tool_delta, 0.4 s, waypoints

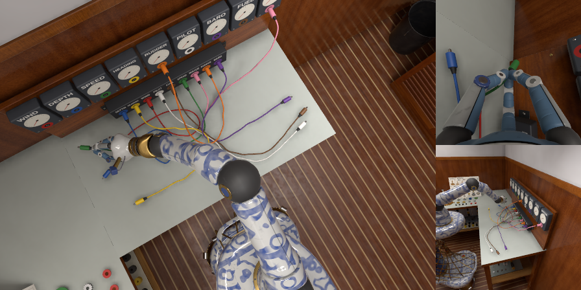R -398 1067 180, -91 41 2, -18 -47 87, 0, tips 0 -7 148, 4 4 147, -7 5 149. Base. Camera 2018, 0 98 18, 100 0 0

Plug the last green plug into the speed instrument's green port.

R514523435468493513500t500511494i489493493m513492492 B500500500
